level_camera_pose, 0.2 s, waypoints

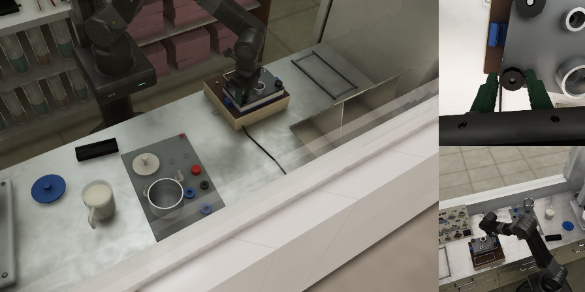R 114 968 949, 1 100 0, 68 -1 74, 35. Base. Camera 1099, 3 80 60, 100 -3 0
R528742487501600500568499574035 B500500500

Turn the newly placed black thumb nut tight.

hold
